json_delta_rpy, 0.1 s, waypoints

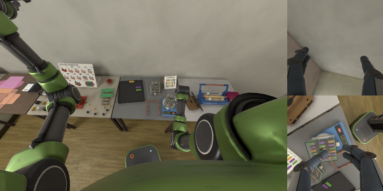R 478 -434 220, -5 4 -100, -78 62 7, 36, tips 0 -27 146, 12 26 147, -12 26 146. L 715 345 965, 94 17 28, 26 16 -95, 126, tips 0 75 145, 12 -74 147, -12 -74 147. Base. Head -14 57. Camera 103 -17 1019, 53 -13 -84, -24 -97 0

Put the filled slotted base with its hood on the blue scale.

{"done": true}
